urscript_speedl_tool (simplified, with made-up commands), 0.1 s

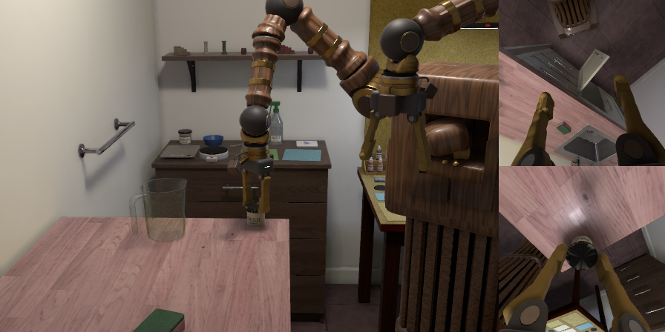R 9 492 1303, 0 100 0, -60 0 80, 48. L 259 286 978, 0 100 0, 78 0 -63, 100. Camera 546, 0 29 96, 100 1 0

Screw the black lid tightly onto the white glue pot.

right: speedl(in_tool([-0.002, 0.006, 0.040, 0.02, -0.01, 0.79]), a=5)
right: rq_move(157)
left: speedl(in_tool([-0.004, -0.028, 0.018, 0.10, 0.15, -0.17]), a=5)
left: rq_move(15)
